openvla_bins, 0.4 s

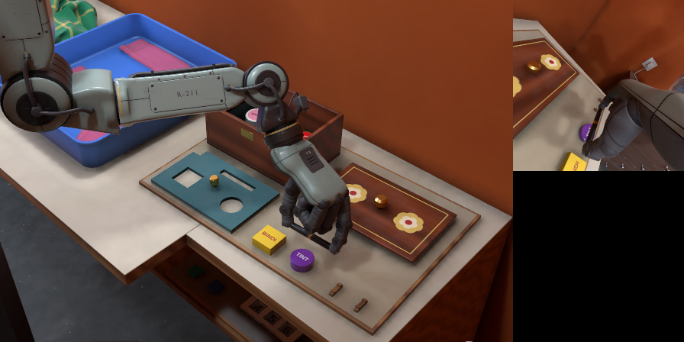R 94 102 1151, -10 85 52, 75 40 -52, 54, tips 19 6 149, 20 104 150, 8 54 76, -14 52 68. Camera 891, 0 -77 -64

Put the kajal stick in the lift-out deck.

88 90 177 128 128 128 86 128 128 128 128 128 128 128 128 128 128 128 128
